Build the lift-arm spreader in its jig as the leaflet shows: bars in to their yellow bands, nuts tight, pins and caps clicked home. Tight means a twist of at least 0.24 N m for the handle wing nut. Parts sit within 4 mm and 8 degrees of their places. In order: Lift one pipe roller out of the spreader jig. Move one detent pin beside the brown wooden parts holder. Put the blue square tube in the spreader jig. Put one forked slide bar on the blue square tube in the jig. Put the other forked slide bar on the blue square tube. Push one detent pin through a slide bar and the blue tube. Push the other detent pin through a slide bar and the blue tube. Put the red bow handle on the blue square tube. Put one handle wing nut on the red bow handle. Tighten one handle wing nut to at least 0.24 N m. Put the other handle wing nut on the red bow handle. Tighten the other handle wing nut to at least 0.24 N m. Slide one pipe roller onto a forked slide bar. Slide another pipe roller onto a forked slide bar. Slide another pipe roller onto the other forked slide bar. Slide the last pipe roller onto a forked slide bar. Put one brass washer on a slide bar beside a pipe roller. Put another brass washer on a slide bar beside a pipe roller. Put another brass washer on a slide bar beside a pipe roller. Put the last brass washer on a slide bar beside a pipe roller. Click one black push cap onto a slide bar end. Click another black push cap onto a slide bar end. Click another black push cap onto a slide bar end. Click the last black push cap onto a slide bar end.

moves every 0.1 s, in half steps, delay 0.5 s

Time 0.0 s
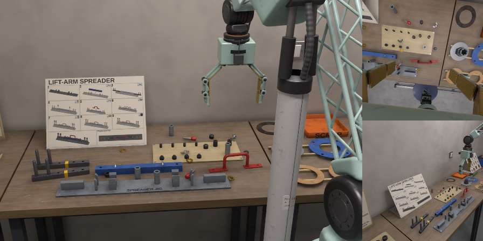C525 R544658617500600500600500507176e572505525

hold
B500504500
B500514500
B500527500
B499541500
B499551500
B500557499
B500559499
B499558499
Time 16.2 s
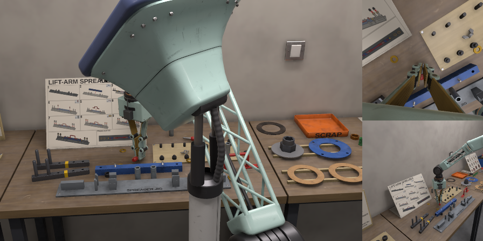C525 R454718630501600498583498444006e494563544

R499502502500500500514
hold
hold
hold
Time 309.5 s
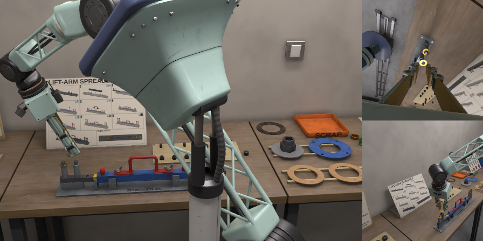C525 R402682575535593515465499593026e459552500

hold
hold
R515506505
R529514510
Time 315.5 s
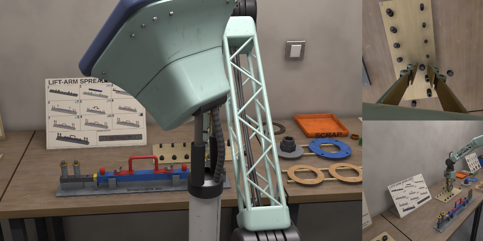C525 R522715649500600500518500598037e532562554

hold
hold
hold
R501496498
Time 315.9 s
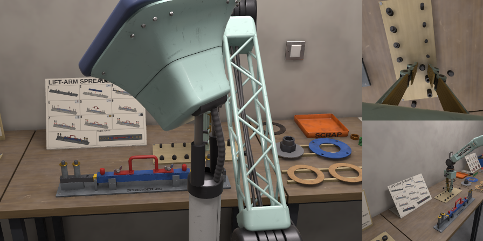C525 R522715649500600500518500598037e532562553

R502474487500502500500
R503448470500504500500
R506432443500506500500
R509436418500510500500
R512444403498512499500
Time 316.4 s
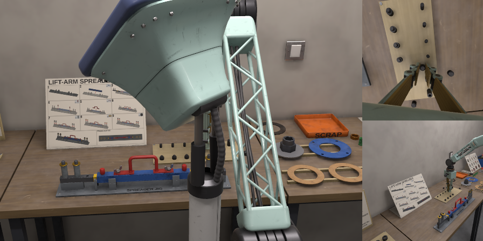C525 R522715649500600500518500598020e532562553

R513446395496512500500
R513450395494512499500
R513452395494512499500
R511452396494512499500
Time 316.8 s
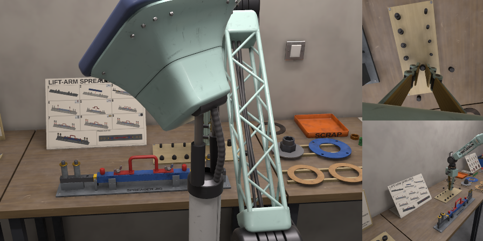C525 R523706643500600501521499598020e533554545

R511452394494512499500
R512456397494512499500
R512464403494510499500
R509480422494508499500
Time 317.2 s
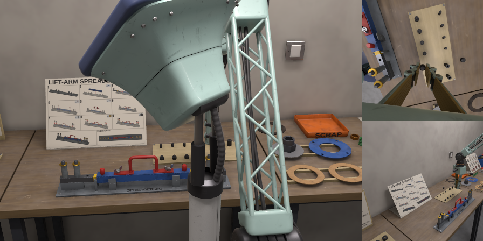C525 R525695622500600503530497595020e535539526

R507496444494506499500
R505504471494504499500
hold
hold
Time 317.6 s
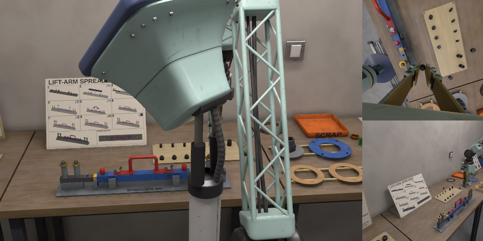C525 R527685600500600503538497592020e537527505

R499502502
hold
hold
hold
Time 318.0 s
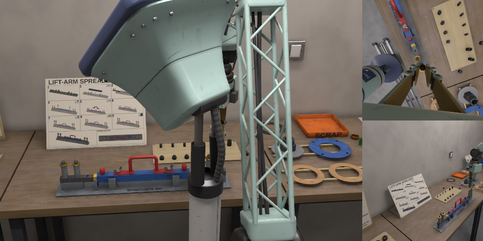C525 R529683587501600502542498591020e538523495

hold
hold
R511510496499500502500
R520518492
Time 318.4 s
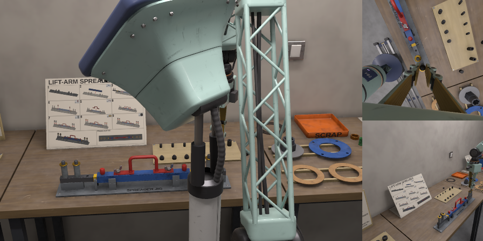C525 R529683587501600500542499591020e538524496

R520522492
R510520494
R503518499
R500516500500500500500
R500514500
R500514500
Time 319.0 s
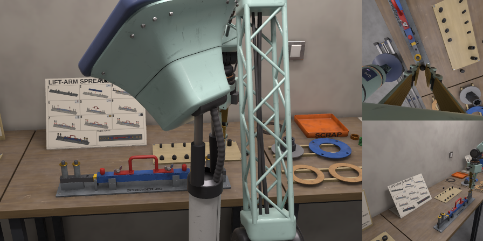C525 R531685587500600500542500591020e539524497

R500514500
hold
hold
hold
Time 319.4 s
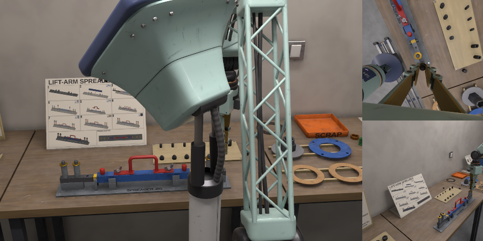C525 R532689586500600500542500591020e539525499

R500504500
R500496500
R500494500
hold
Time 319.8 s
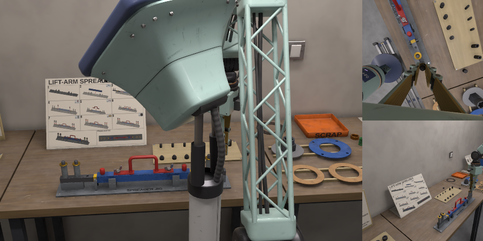C525 R532689586500600500543500590020e539525499

hold
R500500500
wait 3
R500500500
hold
hold
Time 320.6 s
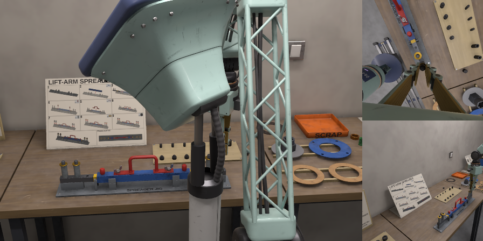C525 R532689586500600500543500591020e539525499

hold
R500500500500500500513
hold
hold
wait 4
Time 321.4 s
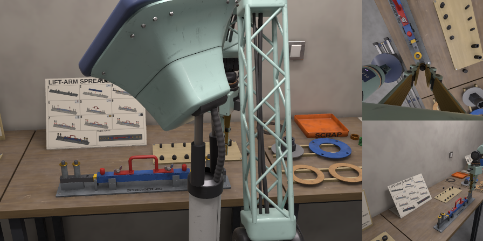C525 R532689586500600500543500590020e539525499

hold
R503464508500498500504
R509432518500494500500
R528438547500486500500
R546478580498478499500
R555524598498476499500
R556548596500474500500
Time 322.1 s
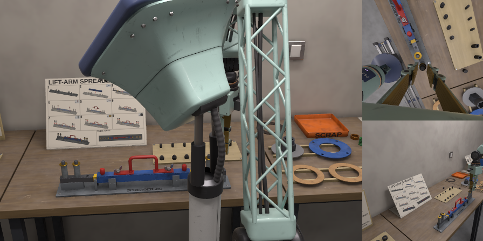C525 R532689586500600500543500590033e539525499

R556562596503474499500
R556564596503474499500
R555562593504474497500
R555564593504476497500
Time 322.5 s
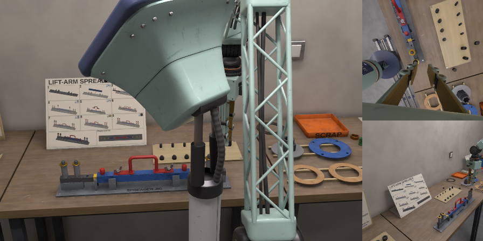C525 R538679595500600500534500594037e542525500

R553564588505476498500
R549562582505478498500
R536558562505482498500
R525550544505488498500
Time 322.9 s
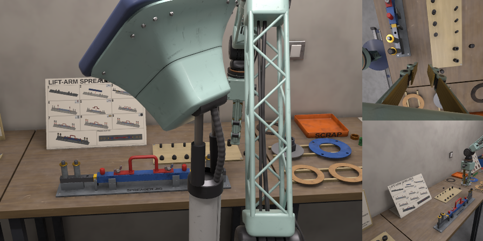C525 R549690615499600498515502599037e547536521

R514530522
hold
R500500500505500498500
hold
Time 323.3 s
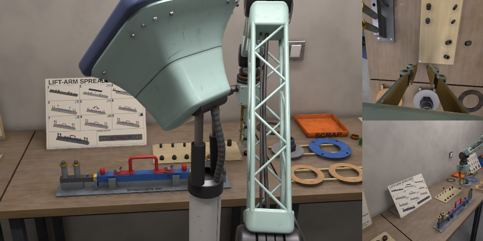C525 R560703633499600497498503600037e553549540

hold
hold
hold
hold
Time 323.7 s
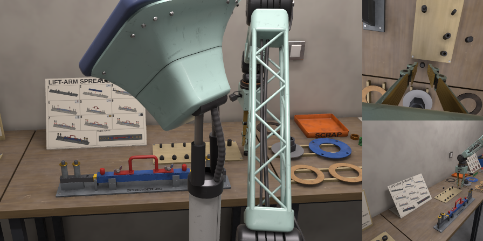C525 R563710639499600498493502600037e555555546

R496516498
R495532496501500498500
R497540496
R499532497
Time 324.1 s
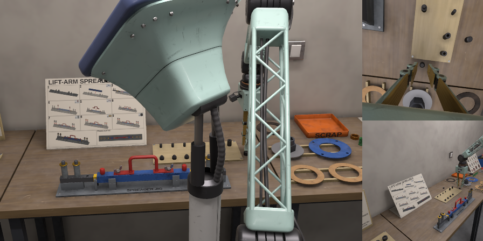C525 R564710639500600500493500600037e555554545

R500518500
hold
hold
R500500500
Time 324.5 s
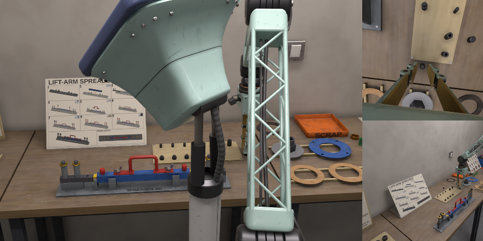C525 R563714638500600500493500600037e554555546

R500500500500500500463
R500500500
hold
hold
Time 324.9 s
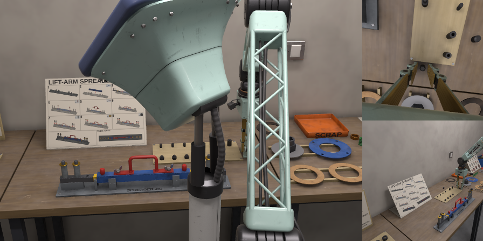C525 R563717638500600500493500600037e554557548

hold
hold
R499496497
R489470486
R475440470
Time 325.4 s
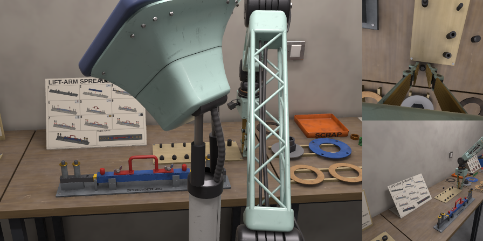C525 R563717638500600500493500600020e554557548

R455424447
R439428428
R428434414
R426436410
R424440410495498502500
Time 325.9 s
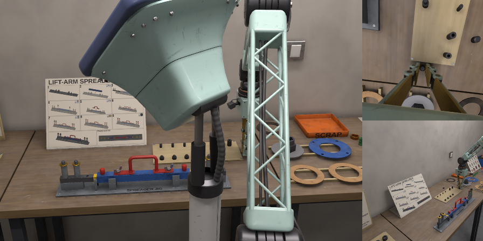C525 R562715637500600500493500600020e554555546

R426442410
R427442409
R425442408
R424450410
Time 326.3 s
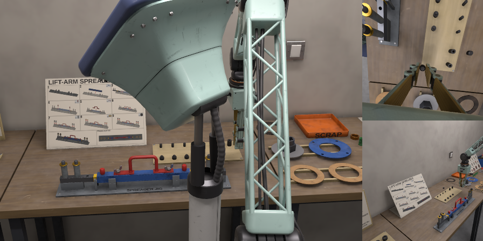C525 R550700623501600502493498600020e547541530

R428464416
R443494434
R462520455
R482526478
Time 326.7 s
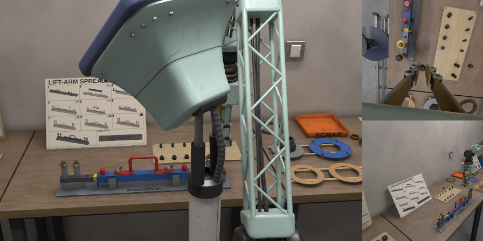C525 R535688605502600502492498600020e539530510

hold
hold
R499500502
hold
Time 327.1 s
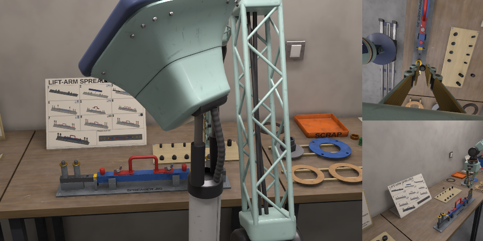C525 R520680587502600502492498600020e534523494

hold
hold
R498500499
hold
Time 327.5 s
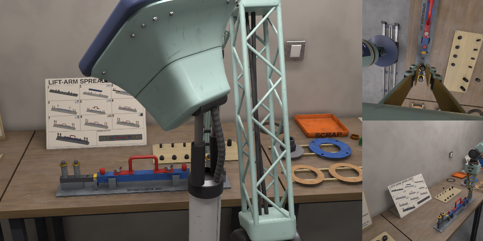C525 R518683585500600500492500600020e534523495

hold
hold
hold
hold
hold
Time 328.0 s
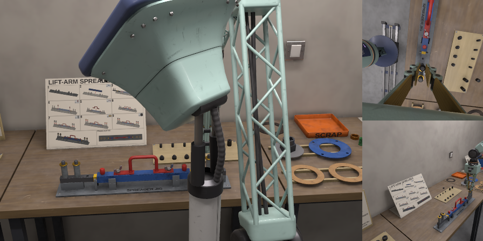C525 R517683585500600500492500600020e534523495

hold
hold
hold
R502500501
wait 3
R512510499
R520518501
R520522501
R511518501
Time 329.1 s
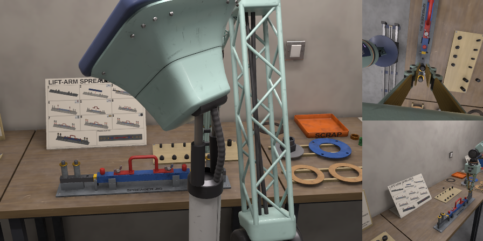C525 R518683585500600500492500600020e534523495

R504518502
R500516500
R500516500
R501514498
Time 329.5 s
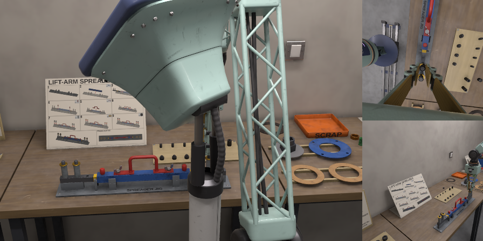C525 R520686585500600500492500600020e534524496

R500514500
hold
hold
R500504500
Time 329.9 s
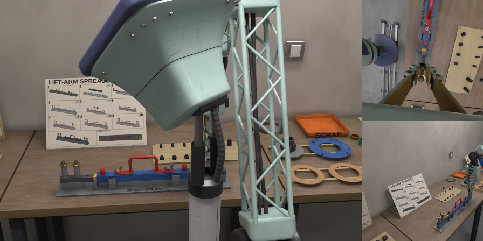C525 R521689585500600500492500600020e534525499

R500496500
R500494500
hold
hold
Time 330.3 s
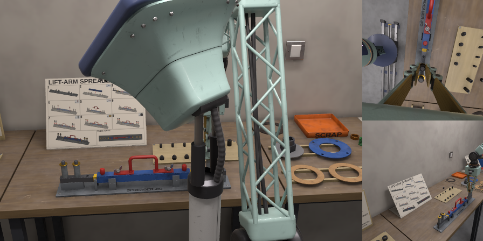C525 R521689585500600500492500600020e534525499

R500500500
hold
hold
hold
R500500500500500500513
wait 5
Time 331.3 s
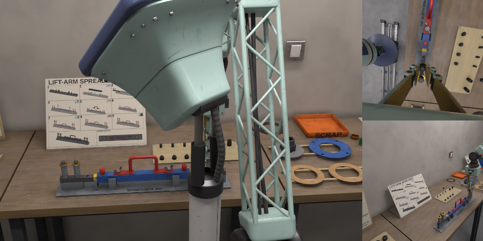C525 R521689585500600500492500600020e534525499

hold
hold
R502462510500500500504
R504430524
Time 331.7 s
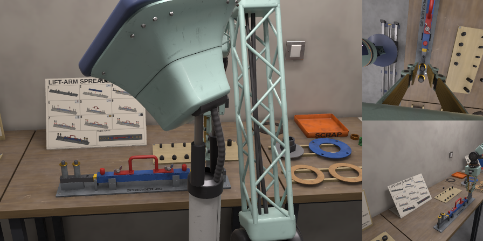C525 R521689585500600500492500600033e534525499

R507432559500504500500
R506466597500508500500
R509506618498510499500
R511528619500510500500
R510546621502510501500
R511546619503510499500
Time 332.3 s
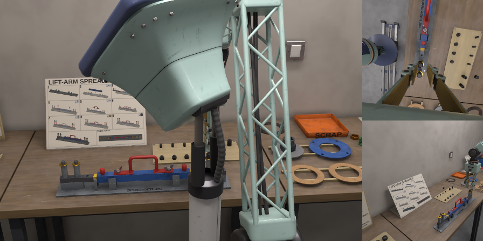C525 R522680588500600501492499600036e535524496

R511546619504510500500
R511548619504510500500
R512548617504510500500
R509548618507510499500
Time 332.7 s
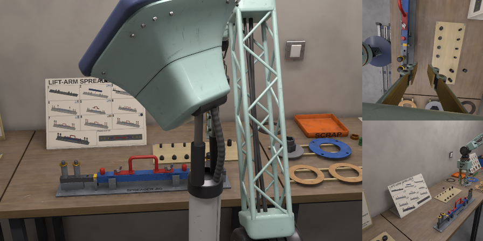C525 R524681612500600499499501600037e535531511

R509546618507510499500
R510546616507510499500
R510550612506510501500
R510550603506508501500
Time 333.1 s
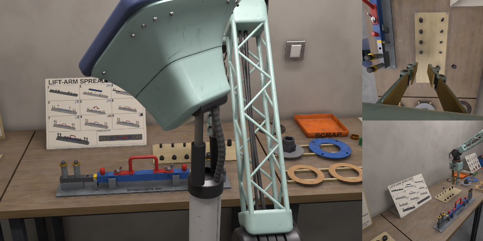C525 R526690636500600497507503600037e535545534

R507550581506506501500
R505544558507506499500
R503528530
hold
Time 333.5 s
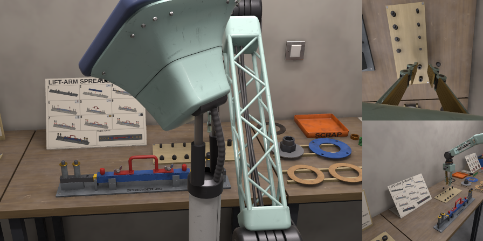C525 R529700660500600497514503599037e536562554

hold
hold
R499518502
R499534502
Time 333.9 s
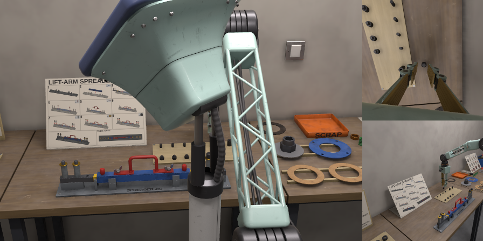C525 R530709675500600498519502598037e537578567

R499540502
R497530501502500501500
R499516502
R500506500
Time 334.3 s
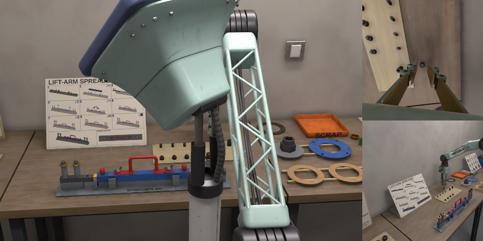C525 R530710676500600500519500598037e537578567

hold
hold
R500500500500500500463
R500500500
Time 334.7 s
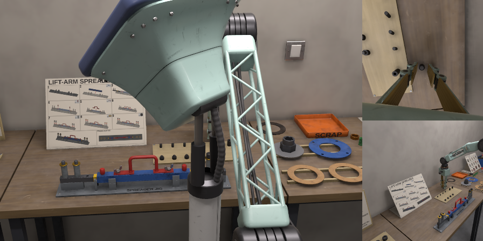C525 R530717676500600500519500598037e536581569

hold
hold
hold
hold
R497496496
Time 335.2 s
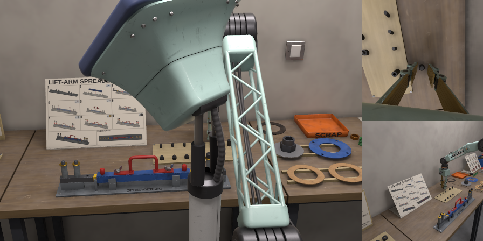C525 R530717676500600501519499598037e536581569

R484476488500496500500
R467452473500494500500
R441444451500490500500
R421456435498486499500
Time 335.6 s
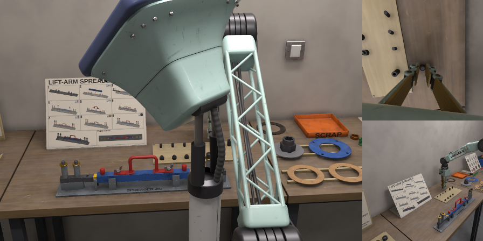C525 R530717676500600501519499598020e536581569

R407468426498484499500
R406472423496482498500
R407476421496482500500
R406478423495482502500
